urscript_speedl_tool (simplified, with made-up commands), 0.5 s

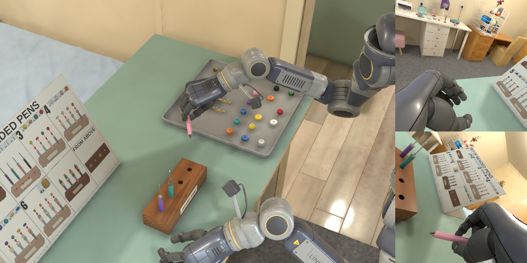R -27 992 1075, -44 90 10, -82 -35 -44, 1, tips 15 35 124, 17 56 126, 6 45 63, -10 42 56, -22 41 51. L -59 951 629, -68 57 46, 56 0 83, 25, tips 15 -27 124, 21 -66 125, 4 -67 125, -12 -67 122, -27 -69 109. Base. Camera 1111, 0 70 72, 100 0 0

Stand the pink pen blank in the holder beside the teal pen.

right: speedl(in_tool([0.110, 0.076, -0.027, -0.12, -0.38, -0.60]), a=5)
right: rq_move(255)
right: set_thumb([0.000, 0.000, 0.000])
right: set_index([0.000, 0.000, 0.000])
right: set_middle([0.000, 0.000, 0.000])
right: set_ring([0.000, 0.000, 0.000])
right: set_little([0.000, 0.000, 0.000])
left: speedl(in_tool([0.000, -0.001, 0.000, 0.00, 0.00, 0.00]), a=5)
left: rq_move(189)
left: set_thumb([0.000, 0.000, 0.000])
left: set_index([0.000, 0.000, 0.000])
left: set_middle([0.000, 0.000, 0.000])
left: set_ring([0.000, 0.000, 0.000])
left: set_little([0.000, 0.000, 0.000])
set_base([0.000, 0.000, 0.000])
